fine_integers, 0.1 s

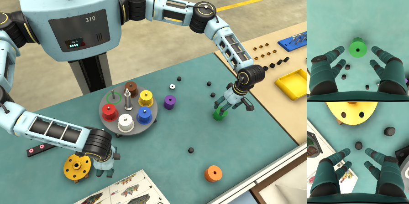R 544 -85 57, 0 0 -100, -87 50 0, 33, tips 19 -25 131, 19 24 131, -19 24 131, -19 -24 131. L 540 476 91, 0 0 -100, 1 -100 0, 61, tips 19 39 131, 19 -39 131, -19 -39 131, -19 39 131. Base. Camera 751 -51 783, -45 29 -84, 44 89 7
54439,-8519,5745,15764,-27167,82,3262,1854,-2460,13098,1857,2422,13082,-1857,2438,13132,-1857,-2388,13129,53993,47627,9088,31411,107,-24,6101,1895,3866,13121,1857,-3855,13086,-1857,-3874,13081,-1857,3865,13072,0,0,0

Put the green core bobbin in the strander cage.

54439,-8504,5740,15766,-27166,77,3282,1854,-2480,13102,1857,2424,13060,-1857,2500,13067,-1857,-2436,13093,53972,47655,6494,31478,-32,101,6129,1896,3862,13125,1857,-3879,13085,-1857,-3931,13076,-1857,3888,13071,-3,1,1
